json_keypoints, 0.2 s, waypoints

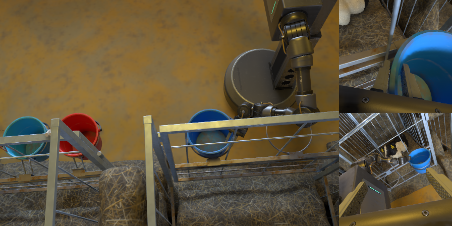R 314 -90 1335, 2 91 -41, 94 -15 -30, 110. L 381 624 747, 43 65 -63, 84 -55 0, 21. Camera 615 1138 2560, 4 -37 -93, -100 6 -7
{"right": {"points": [312.1, -199.6, 1385.1, 252.9, -80.4, 1354.7, 375.5, -100.3, 1316.2]}, "left": {"points": [330.1, 546.8, 823.3, 398.6, 613.0, 747.4, 363.9, 635.7, 747.3]}}

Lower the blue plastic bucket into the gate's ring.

{"right": {"points": [311.9, -200.1, 1385.0, 252.7, -80.9, 1354.7, 375.3, -100.8, 1316.1]}, "left": {"points": [327.8, 547.5, 795.2, 387.9, 619.2, 719.3, 371.2, 630.2, 719.1]}}
